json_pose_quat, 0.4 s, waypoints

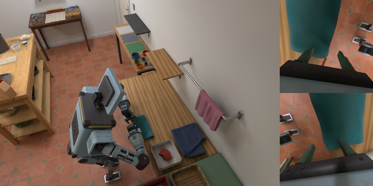R 384 -119 787, 27 2 -96, 96 0 27, 78. L 383 83 787, 26 1 -96, -96 -1 -26, 78. Base. Camera 176 -964 2349, 19 65 -73, 94 -33 -4
{"right": {"position": [0.384, -0.119, 0.787], "rotation": [0.093, 0.700, 0.701, 0.103], "gripper": 0.078}, "left": {"position": [0.383, 0.083, 0.787], "rotation": [0.098, -0.704, 0.698, -0.091], "gripper": 0.078}, "base": [0.000, 0.000, 0.000]}

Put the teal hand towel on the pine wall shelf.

{"right": {"position": [0.384, -0.119, 0.772], "rotation": [0.213, 0.671, 0.675, 0.219]}, "left": {"position": [0.382, 0.083, 0.773], "rotation": [0.220, -0.677, 0.671, -0.207]}}
